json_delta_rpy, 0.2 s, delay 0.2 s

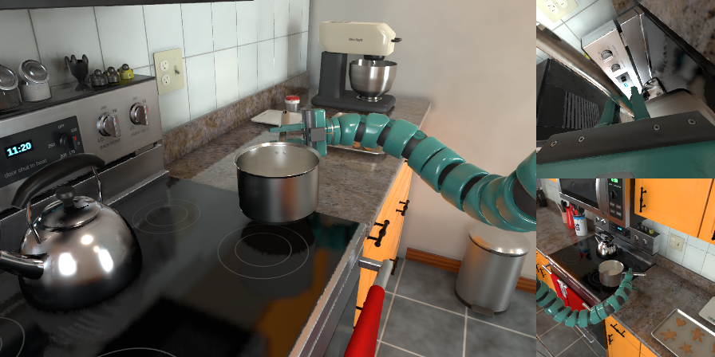R 420 -726 147, 98 -18 -5, -1 23 -97, 20. Camera 712 107 459, -28 -86 -43, -95 31 0

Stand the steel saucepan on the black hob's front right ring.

{"arm": {"position": {"x": 24.8, "y": 31.5, "z": -2.8}, "rotation": {"roll": 0.0, "pitch": 0.0, "yaw": 1.8}, "grip": 0.00}}
